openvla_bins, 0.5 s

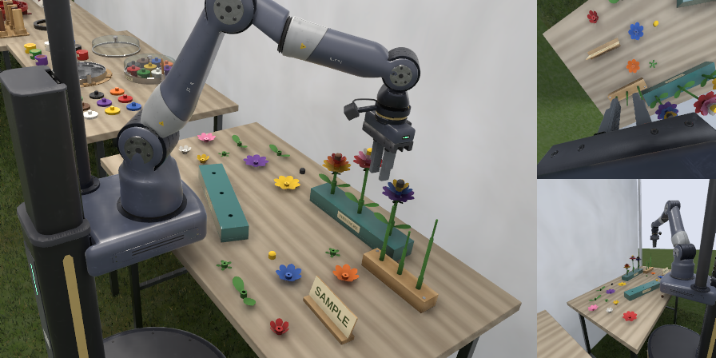R 235 -17 1131, -7 85 52, -41 -50 77, 24. Base. Camera 876, 6 -86 -51

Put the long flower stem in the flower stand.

206 167 128 126 149 139 56 128 128 128
